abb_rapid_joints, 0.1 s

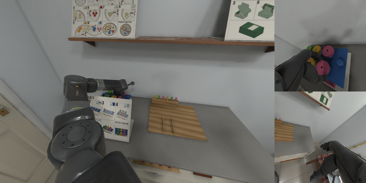R joints 126 50 -63 104 96 -115 55, 351 -233 588, 0 0 -100, 100 0 0, 96, tips 15 -12 123, 21 106 124, 4 106 125, -13 107 122, -28 104 102. L joints 83 85 -106 82 52 -67 98, 357 691 110, 0 0 -100, -8 -100 0, 48, tips 15 -14 125, 23 -77 125, 6 -77 125, -10 -43 56, -22 -42 51. Torso joints 394. Base. Head 50 35. Camera 46 70 663, 52 63 -58, 77 -64 0
T_ROB_R: MoveAbsJ [125.6,49.9,-63.0,103.7,95.9,-115.3,55.1], vmax, fine, tool0;
T_ROB_R: g_MoveTo 96.0;
T_ROB_R: Set_thumb [15.0,-12.1,123.1];
T_ROB_R: Set_index [21.1,105.7,124.2];
T_ROB_R: Set_middle [4.0,106.3,125.3];
T_ROB_R: Set_ring [-12.5,106.7,121.6];
T_ROB_R: Set_little [-28.1,104.4,102.2];
T_ROB_L: MoveAbsJ [82.6,85.1,-105.8,81.9,52.1,-66.7,98.0], vmax, fine, tool0;
T_ROB_L: g_MoveTo 47.5;
T_ROB_L: Set_thumb [15.1,-14.5,124.6];
T_ROB_L: Set_index [23.4,-77.4,125.2];
T_ROB_L: Set_middle [6.3,-76.7,125.2];
T_ROB_L: Set_ring [-9.8,-43.2,55.9];
T_ROB_L: Set_little [-22.3,-41.6,50.8];
Set_torso [394.4];
Set_base [0.0,0.0,0.0];
Set_head [50.4,35.5];

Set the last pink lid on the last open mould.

T_ROB_L: MoveAbsJ [82.6,85.1,-105.8,81.9,52.2,-66.8,98.0], vmax, fine, tool0;
T_ROB_L: g_MoveTo 32.5;
T_ROB_L: Set_thumb [16.1,-22.5,123.6];
T_ROB_L: Set_index [23.4,-73.4,125.2];
T_ROB_L: Set_middle [6.3,-72.7,124.2];
T_ROB_L: Set_ring [-9.9,-43.5,56.6];
T_ROB_L: Set_little [-22.0,-41.7,50.7];
Set_base [0.1,-0.2,0.0];
